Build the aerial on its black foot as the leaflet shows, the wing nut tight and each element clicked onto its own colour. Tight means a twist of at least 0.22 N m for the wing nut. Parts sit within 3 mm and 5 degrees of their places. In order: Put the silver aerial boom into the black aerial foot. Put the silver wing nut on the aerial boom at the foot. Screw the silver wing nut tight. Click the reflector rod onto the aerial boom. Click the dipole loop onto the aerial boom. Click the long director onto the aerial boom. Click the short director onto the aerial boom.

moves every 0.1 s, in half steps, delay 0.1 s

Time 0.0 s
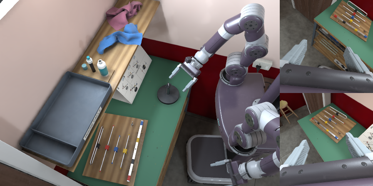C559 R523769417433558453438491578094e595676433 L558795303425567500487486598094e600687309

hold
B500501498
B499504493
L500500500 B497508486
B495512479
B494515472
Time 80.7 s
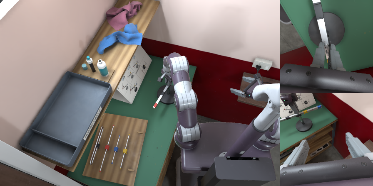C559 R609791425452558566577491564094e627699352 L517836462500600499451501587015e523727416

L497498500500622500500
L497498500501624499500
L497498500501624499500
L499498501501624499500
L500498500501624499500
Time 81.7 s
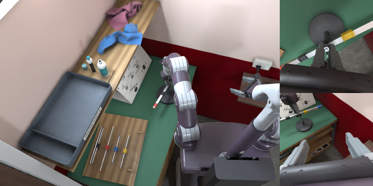C559 R609791425452558566577491564094e627699352 L516836462500600499596500529014e523727415

L500498497501476501532
L501498496501448501500
L503498497500416500500
L501498499500392500500
L499498499499380501500
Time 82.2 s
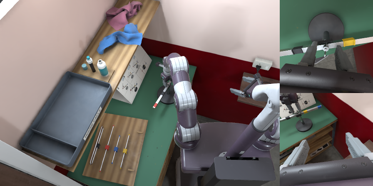C559 R609791425452558566577491564094e627699352 L516836462500600499580500560046e523727415

L500498497500378503500
L500498497501378501500
L500498497501380501500
L500498497500380500500
L501498499500380500500
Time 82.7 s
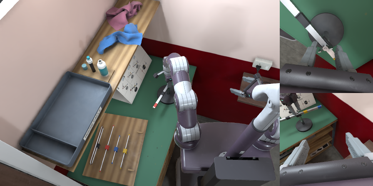C559 R609791425452558566577491564094e627699352 L516836462499600499473500596046e523727415

L501500499500376500500
L500498497500376500500
L500498497500378500500
L500498497500378500500
L501498499501380501500
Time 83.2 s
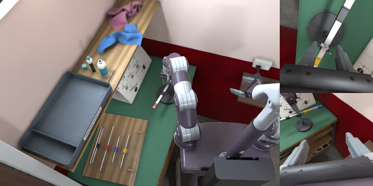C559 R609791425452558566577491564094e627699352 L516836462500600499402500519046e523727415

L501498499500378503500
L501498499500378500500
L500498497500378500500
L499498499501378501500
L500498497501378501500
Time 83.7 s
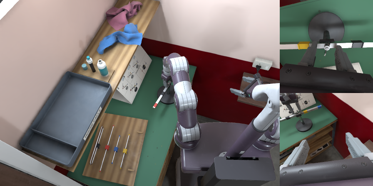C559 R609791425452558566577491564094e627699352 L516836462499600499439499421046e523728415

L500498497501380501500
L500498497500378500500
L501498499500378500500
L501498499501378501500
L500498497501380501500
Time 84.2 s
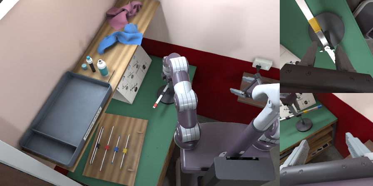C559 R609791425452558566577491564094e627699352 L516836462500600499544499410046e523728415

Re500500500 L500498497501378501500e499494504
L500498497501378501500
L501498499501388501500
L501498499500428500500
L500498497500472500500
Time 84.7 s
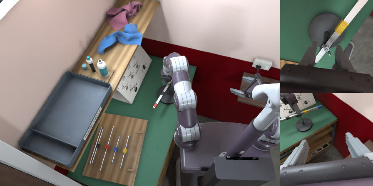C559 R609791425452558566577491564094e627699352 L516836462499600499600500492046e523727416

hold
L500498497500500500500
L501498499500502500468
L500498500500514500500
L500498500500532500500
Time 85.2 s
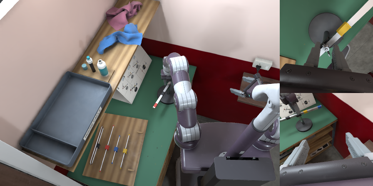C559 R609791425452558566577491564094e627699352 L516836462500600499600500496018e523727416

L500498497500570500500
L500498497501604499497
L499498499501620499500
L497498500500618500500
L497498500500592500500
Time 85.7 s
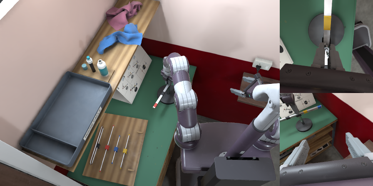C559 R609791425452558566577491564094e627699352 L517836462500600499568499427014e523727416

L497498500500560500500
L496498501500544500500
L496498501500542500500
L496498501503540500500
L496498501503546500500
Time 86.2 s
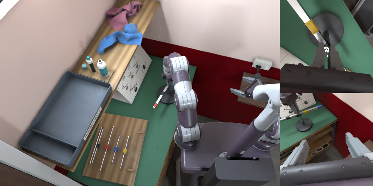C559 R609791425452558566577491564094e627699352 L517836462500600498526498403014e523727416

L494498503503574500500
L494498503500606500500
L494498503500620500500
L494498503501620499500
L494498506503592500500
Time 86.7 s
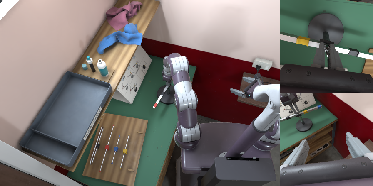C559 R609791425452558566577491564094e627699352 L517836461500600498444498417014e523727416

L494498506503560500500
L497498503500544500500
L499498501500542500500
L499498501501540501500
L499498501503546500500
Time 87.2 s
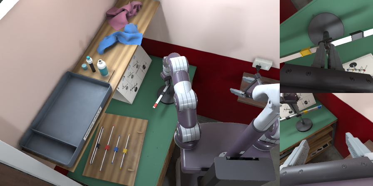C559 R609791425452558566577491564094e627699352 L516836462500600498410499457013e522727416

L499498501501574499500
L499498501500604500500
L499498501500622500500
L499498501500624500500
L499498501501624499500
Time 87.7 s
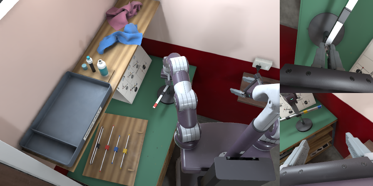C559 R609791425452558566577491564094e627699352 L516836462500600498407501537013e523727416

L499498501501624499500
L499498501501624499500
L497498503501624501500
L497498503503624500500
L497498503501624499500
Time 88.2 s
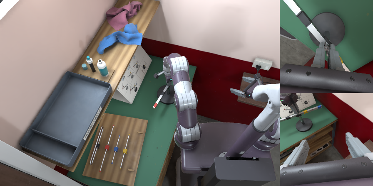C559 R609791425452558566577491564094e627699352 L516836462500600498481502598013e523728416

L497498503501624499500
L497498503503624500500
L497498503503626500500
L499498504501616499500
L499498504500574500500
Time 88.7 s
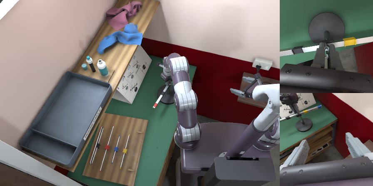C559 R609791425452558566577491564094e627699352 L516836461500600498587501550013e523728415

L499498504501528501500
L499498501503506500500
hold
hold
L499498501501476501533
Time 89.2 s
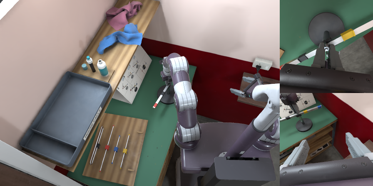C559 R609791425452558566577491564094e627699352 L516836462500600499596500529013e522728415

L499498501501448501500
L500498500501416501500
L501498499500392500500
L500498497500380500500
L500498497501380501500
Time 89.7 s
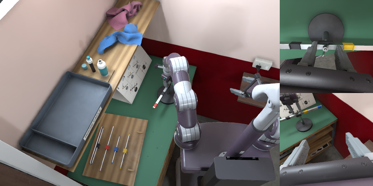C559 R609791425452558566577491564094e627699352 L516836462500600499558501581046e523728415

L500498497500380503500
L501498499500380500500
L500498500500378500500
L500498500500380500500
L500498497501380501500
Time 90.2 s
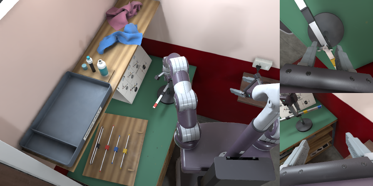C559 R609791425452558566577491564094e627699352 L516836462500600499454501589046e522728415

L501498496501380501500
L500498497500378500500
L501498499500380500500
L501498499500380500500
L500498497500380500500
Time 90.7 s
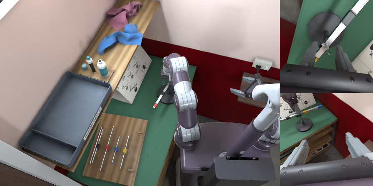C559 R609791425452558566577491564094e627699352 L516836462500600499401500511046e523728415

L500498497500380500500
L500498497500380500500
L500498497501378501500
Re500500500 L500498497501378501500e500496506
L501498499500380500500
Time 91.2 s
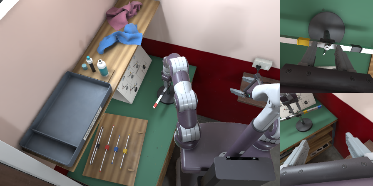C559 R609791425452558566577491564094e627699352 L516836462500600499444499417046e523728415

L501498499500380500500
L500498497501380501500
L500498497501380501500
L501498499501380501500
L500498500500380500500
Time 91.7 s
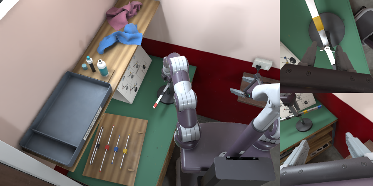C559 R609791425452558566577491564094e627699352 L516836462500600499548500412046e523727416

L500498500500380500500
L500498497501388501500
L500498497501428501500
L500498497500472500500
hold
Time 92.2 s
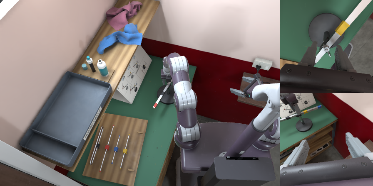C559 R609791425452558566577491564094e627699352 L516836462500600499599500490046e523727416

hold
L501498499500516500460
L501498499500534500460
L501498499500564500460
L501498499500588500500
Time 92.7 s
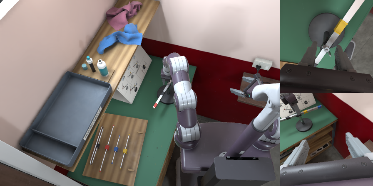C559 R609791425452558566577491564094e627699352 L516836462500600499598500480046e522728416

L501498499500602500466
L497498500501606499500
L497498500501608499500
L496498501501608499500
L496498501501606499500
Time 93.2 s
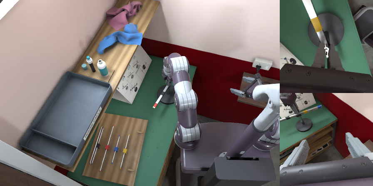C559 R609791425452558566577491564094e627699352 L517836462499600499537499407012e523728416

L496498501501606499500
L496498504501606499500
L496498504500604500500
L496498504501592499500
L496498507501580499500
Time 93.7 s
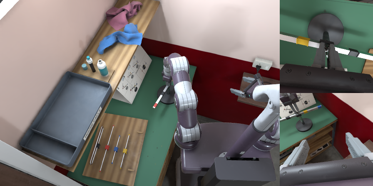C559 R609791425452558566577491564094e627699352 L517836461499600498446498416012e523728416

L496498507501562499500
L496498507503546500500
L496498507503526500500
hold
hold
